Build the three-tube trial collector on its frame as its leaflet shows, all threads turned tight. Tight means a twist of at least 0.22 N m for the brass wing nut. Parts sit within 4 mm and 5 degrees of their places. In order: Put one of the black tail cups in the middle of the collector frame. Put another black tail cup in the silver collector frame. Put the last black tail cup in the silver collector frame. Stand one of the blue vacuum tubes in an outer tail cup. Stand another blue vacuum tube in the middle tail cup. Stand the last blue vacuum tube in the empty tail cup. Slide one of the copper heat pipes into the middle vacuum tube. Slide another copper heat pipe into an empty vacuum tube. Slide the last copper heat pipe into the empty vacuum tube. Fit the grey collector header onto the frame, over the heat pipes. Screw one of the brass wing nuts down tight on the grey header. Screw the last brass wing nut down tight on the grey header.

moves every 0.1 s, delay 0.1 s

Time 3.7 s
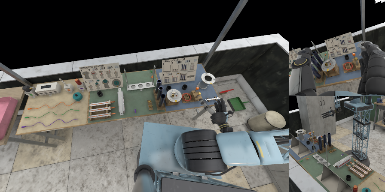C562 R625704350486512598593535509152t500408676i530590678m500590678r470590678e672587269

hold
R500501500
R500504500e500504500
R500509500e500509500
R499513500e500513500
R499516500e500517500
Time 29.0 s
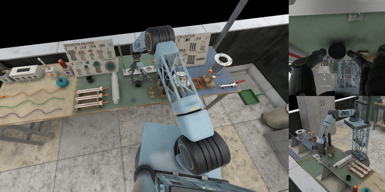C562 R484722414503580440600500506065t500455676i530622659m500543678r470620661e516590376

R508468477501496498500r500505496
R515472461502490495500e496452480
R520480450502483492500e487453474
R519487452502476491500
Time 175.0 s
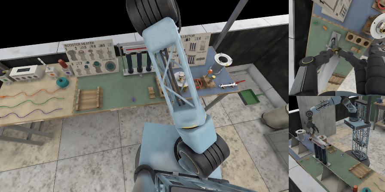C562 R525644456500600500546500411013t500479674i530606672m500515677r470594676e504544346

Rt500501500m500495499
Rt500499500i500501500m500500501
Ri500502499m500501500
Rt500499500
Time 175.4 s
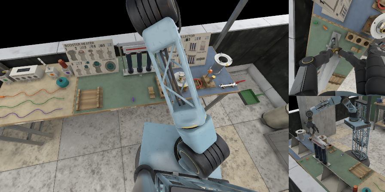C562 R524644456500600501546500411016t500478675i530605672m500517678r470594676e504544346

Rt500499499m500500499
Rt500496500m500502500
Rt500491500i500506496m500508500r500510495
Rt500485501i500508494m500515500r500517491
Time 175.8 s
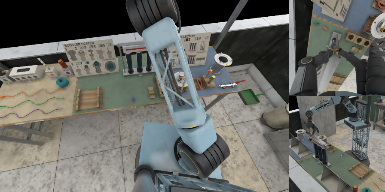C562 R524644457500600501544501410022t500474675i530606671m500520677r470596676e504545346

Rt500483501i500514489m500518500r500517491
Rt500491501i500511492m500513500r500516490
Rt500498501m500504501r500515489
Rt500503500i500506495m500498500
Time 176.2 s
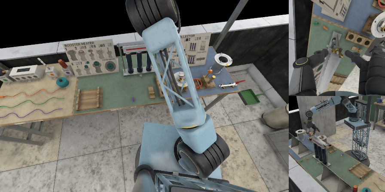C562 R524644456500600501544501410051t500461676i530618663m500536678r470617664e504545346

Rt500504500i500506494r500508494
Ri500506495m500497500
hold
hold
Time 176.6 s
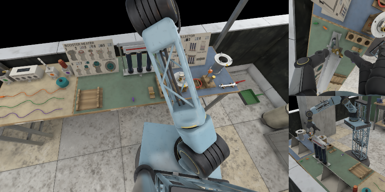C562 R524644456500600501544501410044t500465676i530625657m500533678r470623658e504545346

Rr500501499
hold
Rr500502498
hold
R500497500t500498500m500502500
R500486500t500497500m500504500
R500475498500498500500
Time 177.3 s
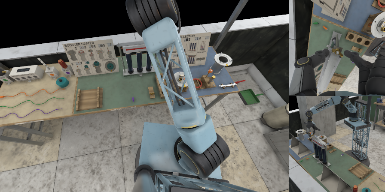C562 R524642456500600501544500410046t500464676i530625657m500534678r470623659e505544345

R498474491500488499500
R495480482499477498500e499483482
R494491474498470497500
R497500470498466497500
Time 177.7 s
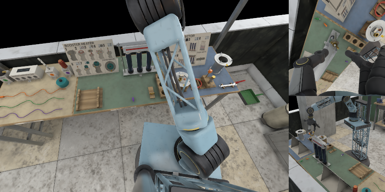C562 R523634450503600500567498426050t500462676i530625657m500536678r470623659e505537339

R500507469498465497500
R501511469498465497500
R500517470499465496500
R500521472499465496500
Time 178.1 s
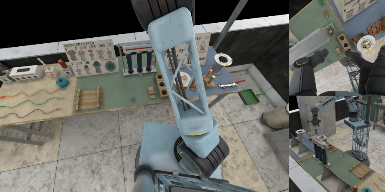C562 R523639437508600501595493470051t500462676i530625657m500536678r470623659e508528329

R501524473500465496500
R501525474500465496500
R501526473501465495500
R501527474503465495500
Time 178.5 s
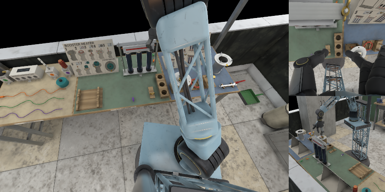C562 R523650426512599507597487521051t500462676i530625657m500536678r470623659e511522322

R500528475504465496500
R501528475504466495500
R501528476504466494500
R500528476504466494500
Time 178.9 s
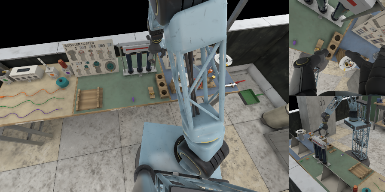C562 R523662416513597519573477565051t500462676i530625657m500536678r470623659e515517317

R501527477503466494500
R501527478502466494500
R499526480501466493500
R498526481500466492500
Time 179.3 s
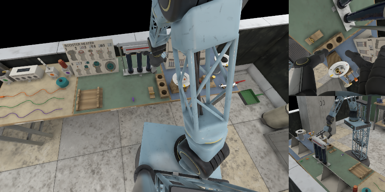C562 R523673407511595529529469591051t500462676i530625657m500536678r470623659e518516316

R497525483498466492500
R498524484496466492500
R498523485495466492500
R497523486493467493500
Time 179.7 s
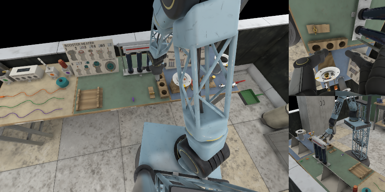C562 R522684400508595529477473594051t500462676i530625657m500536678r470623659e521518321

R496523487491467493500
R497522488490467494500
R497521488490467495500
R497521488489467496500
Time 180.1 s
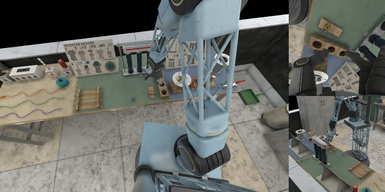C562 R520694394506598520433489573051t500462676i530625657m500536678r470623659e529522331

R497522488489467497500
R496523489489467498500
R496524489490466499500
R496525489491466500500
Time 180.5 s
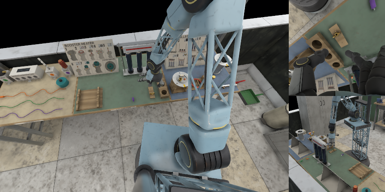C562 R518703389504600507405501533051t500462676i530625657m500536678r470623659e540529343

R497526488493468501500
R497526489496471502500
R498524491498477502500
R499520494499485502500
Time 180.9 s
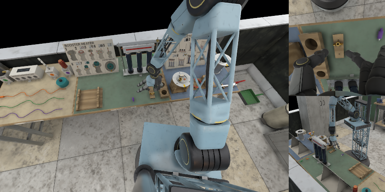C562 R517714385501600501400501490051t500462676i530625657m500536678r470623659e546538353

R499511497499493501500
R500504499500498501500
hold
hold
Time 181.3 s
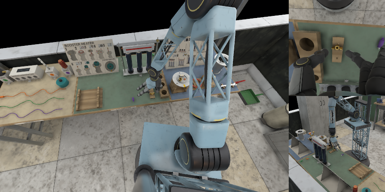C562 R517717384500600500401500484051t500462676i530625657m500536678r470623659e547540355

R500509500
R499518500500501499500
R499521500
R500517500
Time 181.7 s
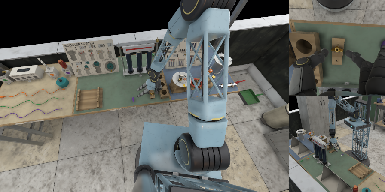C562 R517723384500600500401500485051t500462676i530625657m500536678r470623659e542544358

R501510499
R500503500
hold
hold
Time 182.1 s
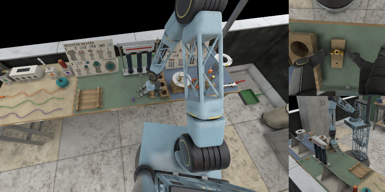C562 R517726384501600500401501485051t500462676i530625657m500536678r470623659e540546360

Rt500501500m500499500r500502498
Rt500505500m500495500
Rt500508500m500492500
Rt500507500m500494500
Rt500504499i500499501m500495499r500502498
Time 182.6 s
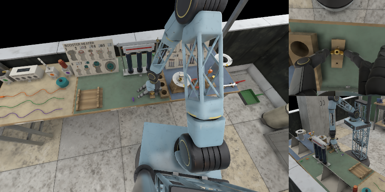C562 R517726384501600500401501485039t500468676i530625657m500530678r470622659e540546359

Rt500507498i500496504m500488497r500499501
Rt500511497i500492507m500481494r500495504
Rt500512497i500491507r500492506
Rt500513497i500492507m500482495r500491507
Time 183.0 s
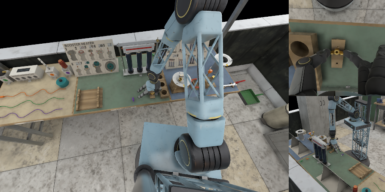C562 R517726384501600500401501485035t500469675i530618662m500528677r470617663e540546359

Ri500492506r500492506
Ri500492505r500492505
Ri500492505m500481494
Ri500493504r500496503
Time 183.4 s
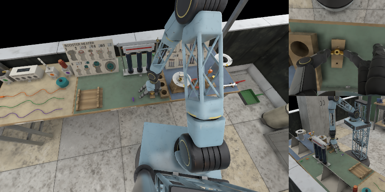C562 R517726384501600500401501485035t500470675i530608670m500529678r470607670e540546359

R500498500i500492505r500494504
R499487501
R497473502i500494503r500501499
R488459508500498500500
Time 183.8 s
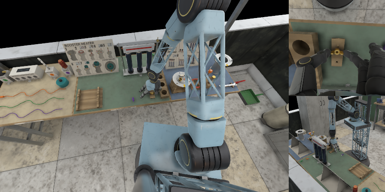C562 R516720384501600500401501485035t500470675i530601674m500529678r470599676e543542357

R480451516499496500500
R472447523499495500500i500497501
R469447527499495501500
R466448528500494501500i500496501
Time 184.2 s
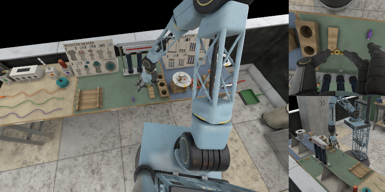C562 R506699393500600500402500478035t500470675i530597675m500529678r470603674e551534349

R465448529500494500500
R465448529500494500500
R465449529499494500500
R465449530499494500500
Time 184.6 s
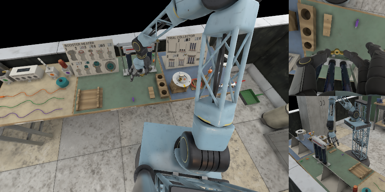C562 R491677405501600500405501470035t500470675i530594676m500529678r470603674e552530345

R465449531500494500500
R464450530500494500500
R465450531500493500500
R464451532500493501500
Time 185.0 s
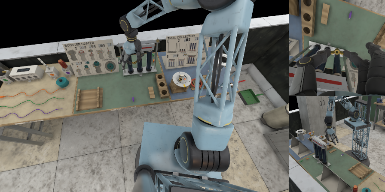C562 R477656417501600499408500461035t500470675i530594676m500529678r470603674e547531346

R464453534500494501500
R463457537500494500500
R462462541501493500500
R463474542501493500500
